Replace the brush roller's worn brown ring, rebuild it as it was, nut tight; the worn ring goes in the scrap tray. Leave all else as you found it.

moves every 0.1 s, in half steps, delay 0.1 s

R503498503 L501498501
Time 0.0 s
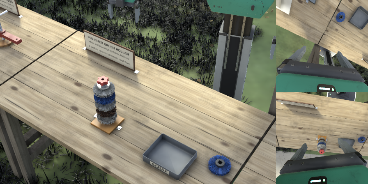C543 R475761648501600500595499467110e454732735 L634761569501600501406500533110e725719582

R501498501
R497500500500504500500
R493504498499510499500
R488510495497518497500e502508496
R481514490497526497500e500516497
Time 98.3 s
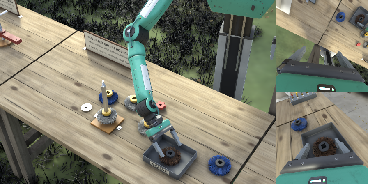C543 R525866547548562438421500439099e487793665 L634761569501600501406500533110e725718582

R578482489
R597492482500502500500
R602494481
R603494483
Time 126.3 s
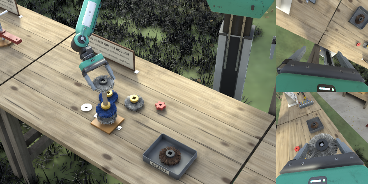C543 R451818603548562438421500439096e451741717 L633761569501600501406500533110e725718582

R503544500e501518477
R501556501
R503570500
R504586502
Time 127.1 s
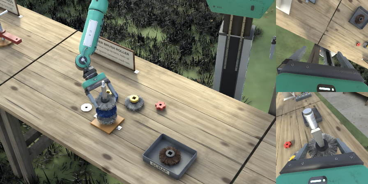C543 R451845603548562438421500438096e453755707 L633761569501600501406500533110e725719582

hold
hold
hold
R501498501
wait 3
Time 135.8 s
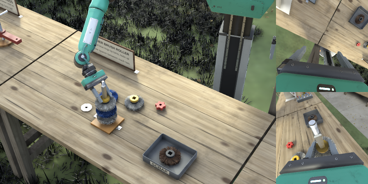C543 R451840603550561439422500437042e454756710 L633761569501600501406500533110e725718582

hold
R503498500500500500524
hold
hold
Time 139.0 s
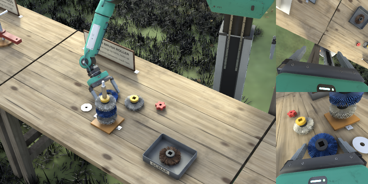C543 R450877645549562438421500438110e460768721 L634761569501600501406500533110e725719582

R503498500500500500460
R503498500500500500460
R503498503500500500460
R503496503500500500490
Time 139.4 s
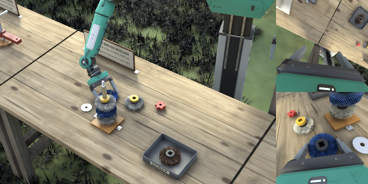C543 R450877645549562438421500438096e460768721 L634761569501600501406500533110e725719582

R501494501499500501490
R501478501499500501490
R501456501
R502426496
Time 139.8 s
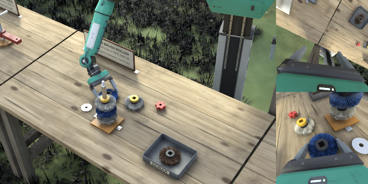C543 R450874645549561438421500438096e459767722 L633761569501600501406500533110e725719582

R503404489
R504394478
R505394466
R504394459
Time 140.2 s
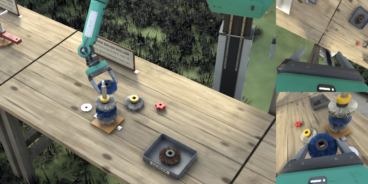C543 R450855641548562438421500438096e455752728 L634761569501600501406500533110e725719582

R504396459500500500500
R504396459
R504396459
R504396459500500500500
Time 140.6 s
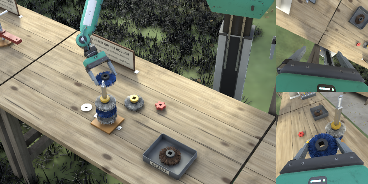C543 R451834632548562438421500438096e453739730 L633761569501600501406500533110e725719582

R505396461
R505396461
R504400456
R503418446
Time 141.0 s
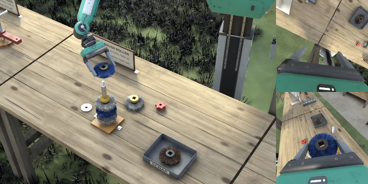C543 R451812623548562438421500439096e453731733 L634761569501600501406500533110e725719582

R505444437500500500500
R505476425e493544453
R504502424
R501518445
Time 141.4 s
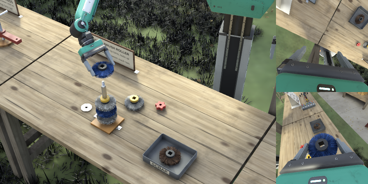C543 R451803608549562438421500438096e452735728 L634761569501600501406500533110e725719582

R501524475
R503514494
hold
hold
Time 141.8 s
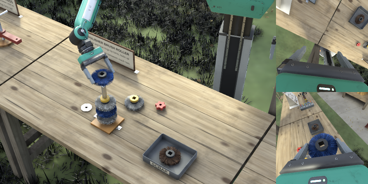C543 R451807602548562438421500439096e451742721 L633761569501600501406500533110e725719582

hold
R501508499
R501520499
R503530500
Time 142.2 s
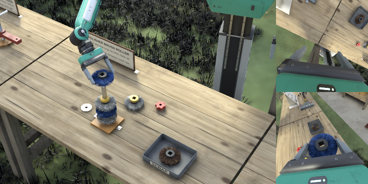C543 R451809602548562438421500438096e451742721 L634761569501600501406500533110e725719582

R503534503
R503536503
R501536501
R501536501
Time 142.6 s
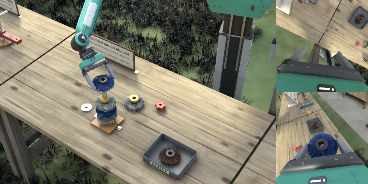C543 R451817602548562438421500439096e452746719 L634761569501600501406500533110e725719582

R503536500
R503536500
R501538501
R503546503
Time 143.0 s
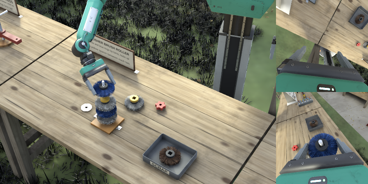C543 R451824602548562438421500439096e453750717 L634761569501600501406500533110e725719582

R503552503
R503542500
R503524500
R503508503
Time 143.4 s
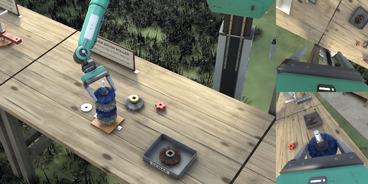C543 R451835603548562438421500438096e454756714 L633761569501600501406500533110e725719582

hold
hold
R501498501500500500514
hold
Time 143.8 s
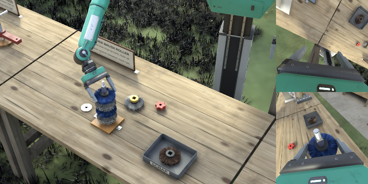C543 R451835603548562438421500439096e454757714 L634761569501600501406500533110e725719582

hold
hold
R501496504
R492492515
R480488532
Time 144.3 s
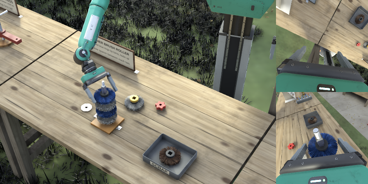C543 R451835603548562438421500439110e454757714 L634761569501600501406500533110e725719582

R464480556
R461476576
R480478591500498500500
R511486595500496500460
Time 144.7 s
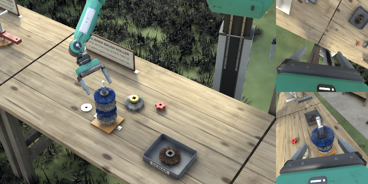C543 R443832616548562438421500439110e453751720 L633761569501600501406500533110e725719582

R537506580500496500460
R555526561500496500461
R570548539500496500500
R579560525500496500500
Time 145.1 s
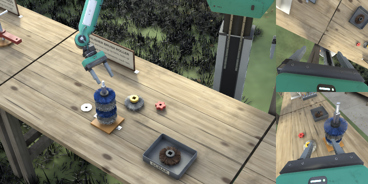C543 R452835631550562439423500437066e453741730 L634761569501600501406500533110e725719582

R585568517499494499500e503530492
R584568519e505536490
R583566517500496500500
R580566520
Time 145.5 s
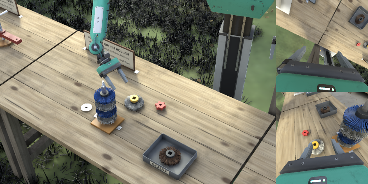C543 R469849635552561441425500434066e454746730 L633761569501600501406500533110e725719582

R564550515500496500500
R543534509
R521516505
R508504503
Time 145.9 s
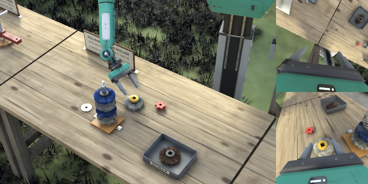C543 R481859637553562442426500433066e456754729 L634761569501600501406500533110e725719582

hold
hold
R507512496
R512528489
R516538485
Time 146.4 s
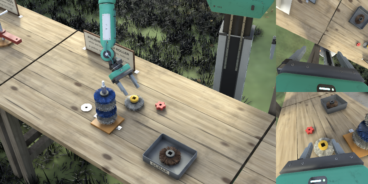C543 R481860637553562442426500433066e456755729 L634761569501600501406500533110e725719582

R515540487
R510536491
R507528496
R504514499
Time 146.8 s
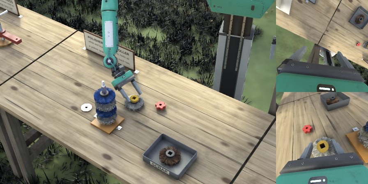C543 R484869634553562442426500432066e459764726 L634761569501600501406500533110e725719582

R501504501
hold
hold
R501498501500500500460
R501498501500500500460
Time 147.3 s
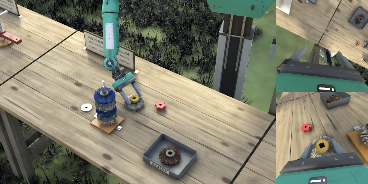C543 R484871634553562442426500433066e459765725 L634761569501600501406500533110e725719582

R501498501500500500460
R503498500500500500490
R501486501500500500490
R501466501500500500490
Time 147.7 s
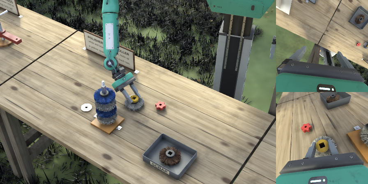C543 R484871634553562442426500433042e459765725 L634761569501600501406500533110e725719582

R494440497
R485416486500502500500
R474400475
R466396469500502500500
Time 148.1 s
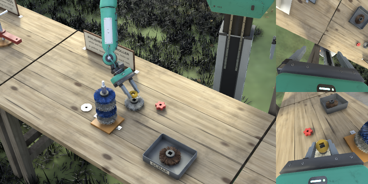C543 R482860632553562442426500433042e456757727 L634761569501600501406500533110e725719582

R462396464500504500500
R461396463
R462396464499502501500
R461398465499504501500
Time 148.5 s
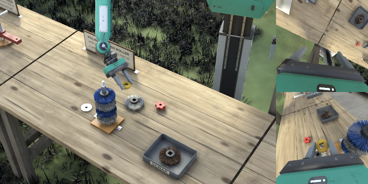C543 R474838624551562441424501435042e453744728 L634761569501600501406500533110e725719582

R462398464500504500500
R461398463
R458404462500502500500
R457414458500504500500
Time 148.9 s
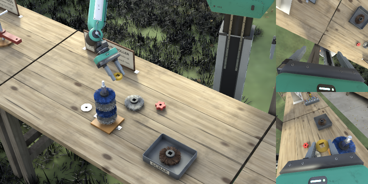C543 R466817616550562440423500436042e452736730 L634761569501600501406500533110e725719582

R453442454
R447476448e495536456
R454506455
R473522473
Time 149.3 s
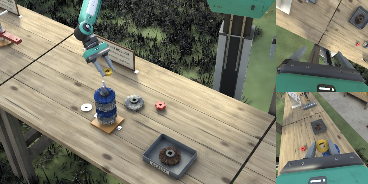C543 R455805607549562439422501438042e452739725 L634761569501600501406500533110e725719582

R492524491
hold
hold
hold
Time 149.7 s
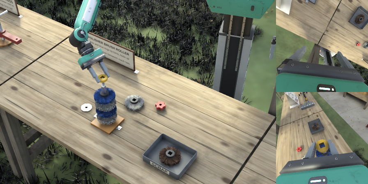C543 R451809602549562439422500438042e451743720 L633761569501600501406500533110e725719582

R501498501
R501506501
R501518501499498501500
R501530501
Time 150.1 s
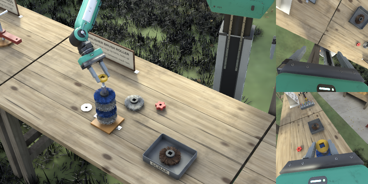C543 R451810603549562439422500438042e452743720 L634761569501600501406500533110e725719582

R501536501
R504538502
R503540503
R503542500
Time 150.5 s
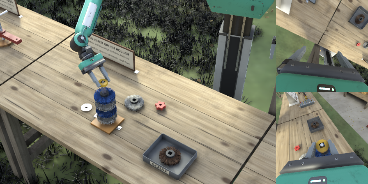C543 R451817603549562439422500437042e452747718 L634761569501600501406500533110e725719582

R501546501
R503542503500500500500
R501530501
R501516501
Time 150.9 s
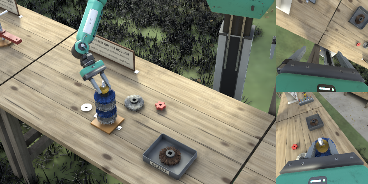C543 R451827603549562439422500437042e453752716 L634761569501600501406500533110e725719582

hold
hold
hold
R503498500500500500524
